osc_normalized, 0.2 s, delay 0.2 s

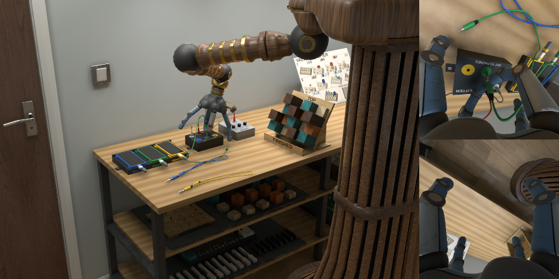R 412 -497 283, 0 0 -100, 0 100 0, 195, tips 0 -110 179, 109 0 179, 0 109 179, -109 0 179. L 643 392 67, -9 34 -94, -96 23 17, 5, tips 0 12 161, 116 0 177, 2 -12 162, -116 0 177. Base. Camera -1331 1166 938, 85 -34 -39, -38 -93 -1

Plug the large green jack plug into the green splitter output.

[-0.002, 0.001, 0.002, 0.000, 0.000, 0.000, -1.00, 0.000, 0.000, 0.000, 0.000, 0.000, 0.000, 0.000, 0.000, 0.000, 0.000, 0.000, 0.000, -0.012, 0.002, -0.004, -0.019, -0.090, -0.001, 1.00, 0.000, 0.000, 0.000, 0.000, 0.000, 0.000, 0.000, 0.000, 0.000, 0.000, 0.000, 0.000, 0.000, 0.000, 0.000]
